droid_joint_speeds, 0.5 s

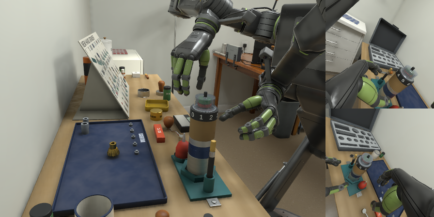R joints 106 40 -98 117 69 -69 66, 476 -83 180, 1 0 -100, 96 29 1, 50, tips 15 14 124, 24 79 125, 6 80 125, -10 40 66, -22 39 59. L joints 103 -5 -129 122 49 -115 -128, 444 42 121, 89 -23 -39, -25 -97 0, 68, tips 15 -5 125, 24 -88 125, 7 -88 125, -10 -40 66, -21 -39 60. Torso joints 359. Base. Camera 859 405 350, -49 -80 -35, -86 51 3

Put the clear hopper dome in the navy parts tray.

[-0.04, -0.44, 0.25, -0.77, 0.74, 0.25, -1.47, 0.47, 0.000, 0.000, 0.000, 0.000, 0.000, 0.000, 0.000, 0.000, 0.000, 0.000, 0.000, 0.000, 0.000, 0.000, 0.000, -0.26, 0.10, 0.03, -0.34, -0.35, 0.08, -0.32, 0.29, 0.000, 0.000, 0.000, 0.000, 0.000, 0.000, 0.000, 0.000, 0.000, 0.000, 0.000, 0.000, 0.000, 0.000, 0.000, 0.003, 0.000, 0.000, 0.000]
